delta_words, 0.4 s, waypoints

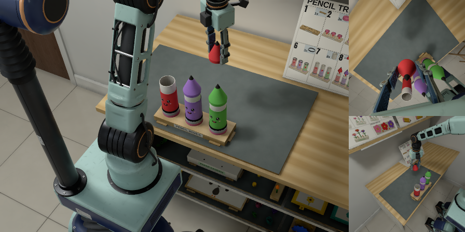R 63 943 1104, 0 100 0, 51 0 -86, 55. Base. Camera 1189, -6 74 67, 100 8 0

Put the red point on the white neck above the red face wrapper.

R left 89 up 35 near 22 tipaway 0 close 3
